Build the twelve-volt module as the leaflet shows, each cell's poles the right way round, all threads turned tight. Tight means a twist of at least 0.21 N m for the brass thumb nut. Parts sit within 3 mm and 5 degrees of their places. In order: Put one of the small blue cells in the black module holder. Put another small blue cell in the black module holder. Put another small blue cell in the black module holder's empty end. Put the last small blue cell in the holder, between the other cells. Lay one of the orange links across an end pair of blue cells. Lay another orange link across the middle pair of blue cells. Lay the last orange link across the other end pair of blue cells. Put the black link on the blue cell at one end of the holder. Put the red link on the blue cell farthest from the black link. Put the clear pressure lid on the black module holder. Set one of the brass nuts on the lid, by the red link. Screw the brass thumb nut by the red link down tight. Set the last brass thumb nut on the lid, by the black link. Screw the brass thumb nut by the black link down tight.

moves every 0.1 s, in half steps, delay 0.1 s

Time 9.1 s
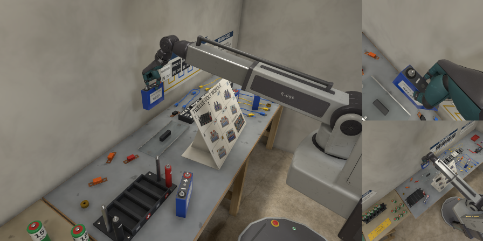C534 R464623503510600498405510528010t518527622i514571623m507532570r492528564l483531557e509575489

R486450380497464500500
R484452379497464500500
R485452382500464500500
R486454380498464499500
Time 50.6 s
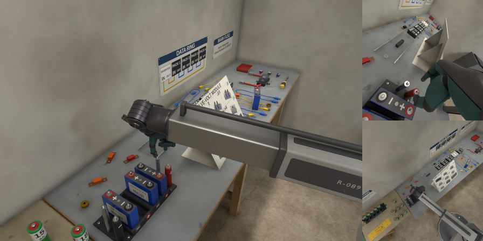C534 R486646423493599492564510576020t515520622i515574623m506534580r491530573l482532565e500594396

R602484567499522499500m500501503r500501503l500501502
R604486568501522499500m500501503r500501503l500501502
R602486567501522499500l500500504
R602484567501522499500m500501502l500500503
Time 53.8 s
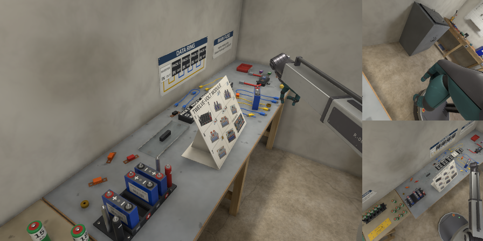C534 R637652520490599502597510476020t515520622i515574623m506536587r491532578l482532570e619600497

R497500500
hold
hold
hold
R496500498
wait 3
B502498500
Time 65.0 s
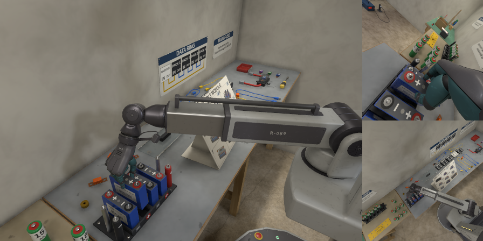C534 R454657390506599509445511417010t513526621i515570623m507532570r492529564l483531557e489604409

hold
hold
hold
R501494501
hold
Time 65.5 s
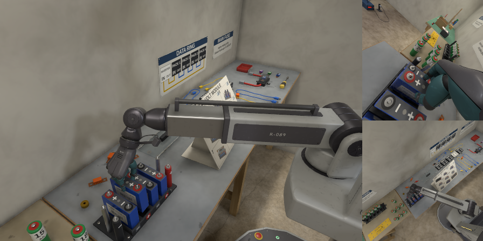C534 R455658390506599509445511417010t513526621i515570623m507532570r492529564l483531557e489605409

hold
hold
R503502503500504500500
R504512504500506500500
R504516504
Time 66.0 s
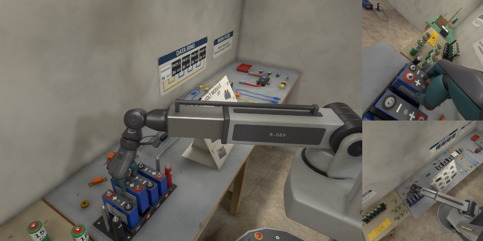C534 R455660390506599509443511418010t513526621i515570623m507532570r492529564l483531557e490607409

R503518503500502500500t508541478
R501520501
R501518501
R501518501
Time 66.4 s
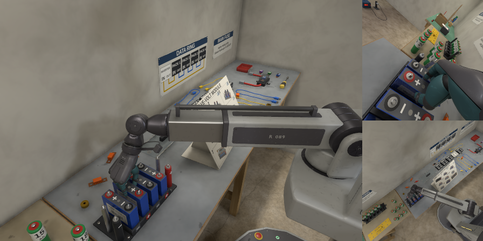C534 R455665390506599509443511419010t514526622i515570623m507532570r492529564l483531557e490611409

R501518501
R500510503
hold
hold
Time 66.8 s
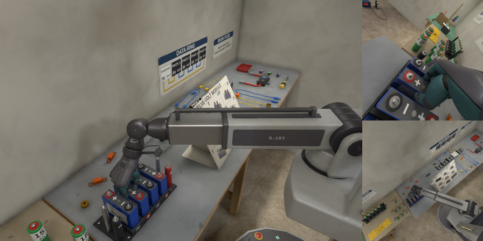C534 R455668390506599509443510419010t514526622i515570623m507532570r492529564l483531557e490614410

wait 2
R501502501t503523492i504473493
R501498501t501500500i501500500r500500501
Rt501500500i500501500r500499500
R499498501t500500499i500501500r500500499
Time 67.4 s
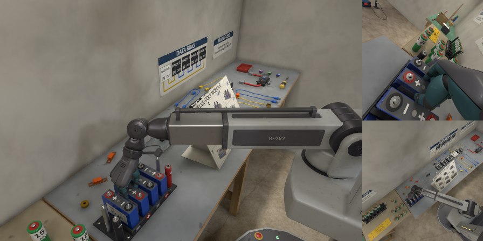C534 R455668390506599509443511419014t514523622i515571623m507532570r492528565l483531557e490614409

Rt500501499i500501500r500500499
Rt500501499i500501500
Rt500497500i500505500m500500501r500500501
Rt501496500i500505500m500500506r500500504l499501504
Rm500502511r499502509l500500506
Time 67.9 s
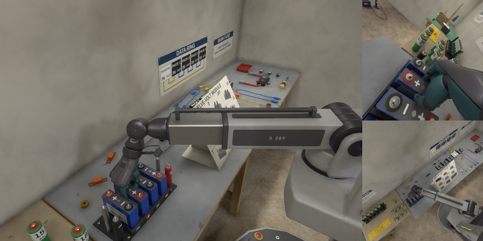C534 R455668390506599509443511419016t514521622i515573623m507532571r492528566l483531558e490613409

Ri500505500m500502508l500500510
Rt501498501r499502508l500501507
Rm500501503r500501503
Rt502498501i500503500m500501503r500501503l500501502
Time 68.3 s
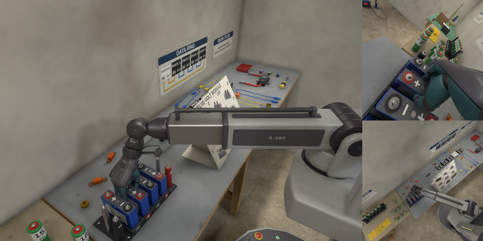C534 R455668390506599509443511419019t514521622i515576623m507534580r491530576l482532566e490613409

R501490501r500501502l500500502
R501470501m499501503l500500504
R500448503i499502499m499501503
R500432503t499500500m500501503l500500502
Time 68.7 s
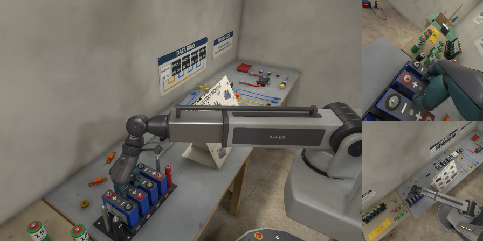C534 R455659390506599509443511419022t516519622i515578623m506535584r491531578l482532570e490608409

R499428501t499501500i500499500m500501503
R500442503i500497501
R500462503
R500482503i500497500m500501501
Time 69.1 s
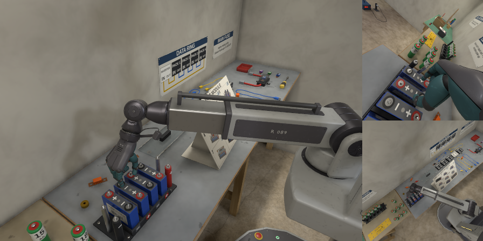C534 R455649390506599509443511419021t515520622i515576623m506536586r491532578l482532570e490597409

hold
hold
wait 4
R501500504
hold
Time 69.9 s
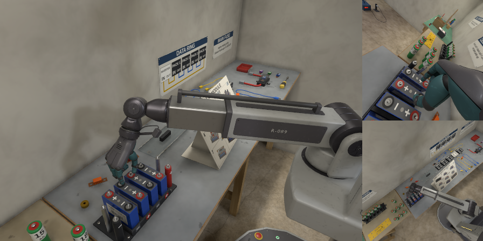C534 R455648390506599509443511419020t515520622i515574623m506537587r491532578l482532570e490597409

R501498504
hold
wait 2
Ri500502500
Rt499494501i501509500m499505508
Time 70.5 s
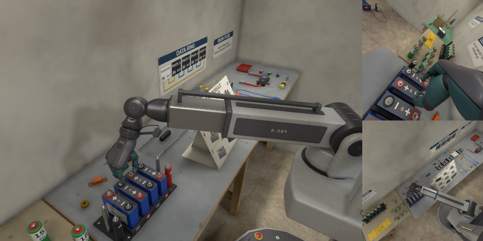C534 R456648390506599509443511419021t515520622i515574623m506537587r491532578l482532570e490597410

Rt499483501i502519498m498524528
Rt500474500i505525497m498545535
Rt500476499i505521496m499555527
Ri506512497m502548510
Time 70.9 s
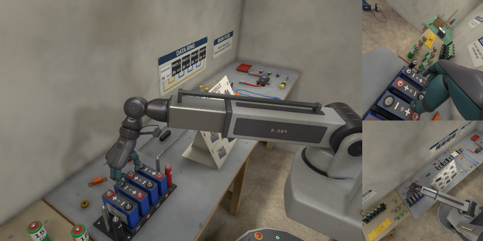C534 R456648390506599509443511419083t515494623i520601620m504585624r491532578l482532570e490597410

Rm502529501
hold
Ri501501500
R494496508499510501500t500503500i501498501m500495500
